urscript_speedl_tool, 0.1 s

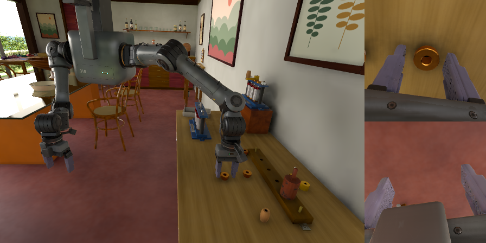R -510 519 663, 0 100 0, -98 0 22, 94. L 189 476 595, 0 100 1, -100 0 -4, 51. Base. Camera 1303, 1 40 92, 100 -4 0

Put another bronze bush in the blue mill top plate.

speedl(in_tool([0.000, 0.000, 0.000, 0.00, 0.00, 0.00]), a=5) # right
rq_move(0) # right
speedl(in_tool([0.000, 0.000, 0.000, 0.00, 0.00, 0.00]), a=5) # left
rq_move(116) # left
set_base([0.000, 0.000, 0.00])
